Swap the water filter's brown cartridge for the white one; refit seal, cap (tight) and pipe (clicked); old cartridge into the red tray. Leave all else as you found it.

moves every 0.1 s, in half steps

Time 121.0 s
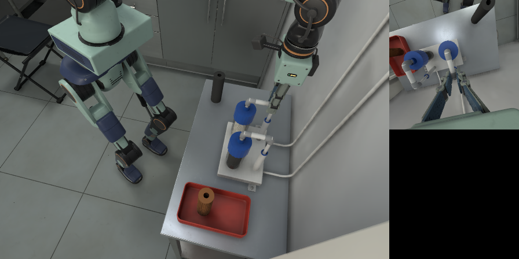C557 R554626351500600500525500597014e483527394

R497500499
R497494499
hold
hold
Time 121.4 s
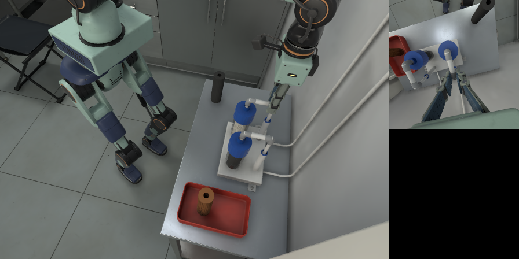C557 R554626351500600500525500597014e482527395

R500492500500500500531
hold
hold
hold
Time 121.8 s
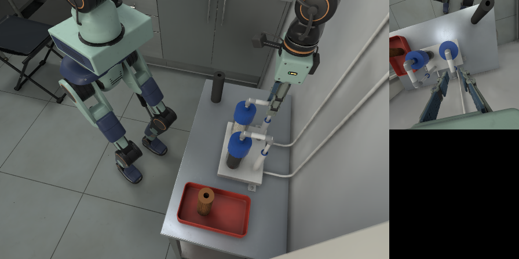C557 R554625351501600500525500597041e482526395

hold
R498502501
R498496501
R500484500
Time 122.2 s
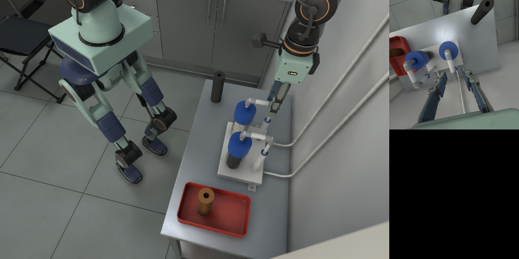C557 R553625351500600500525500597045e482526395

R500462500
R497440502
R484430506
R467434508
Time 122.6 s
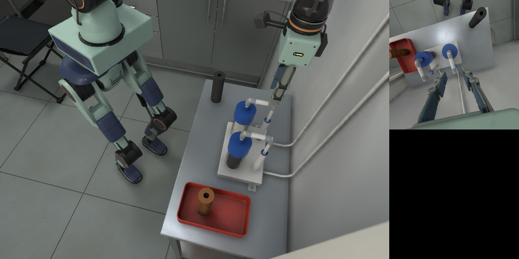C557 R551612352501600500525500597045e479522397

R446448512
R427466517
R417482519
R420494520
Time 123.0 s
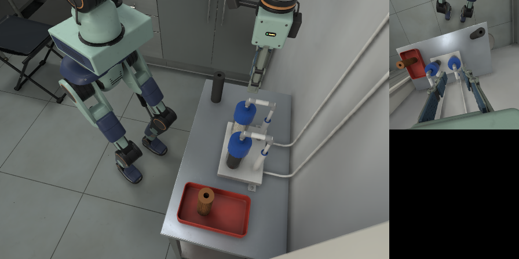C557 R535605356501600500525500597045e466512402

R435498517
R457500512
R477500506
hold
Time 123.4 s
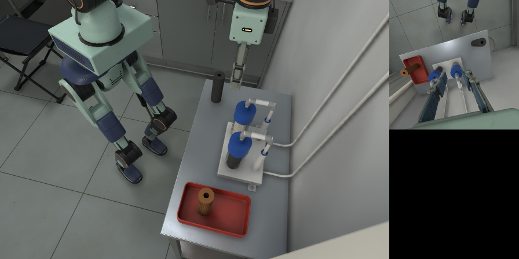C557 R527605358501600500525500597045e458507406

hold
hold
hold
hold
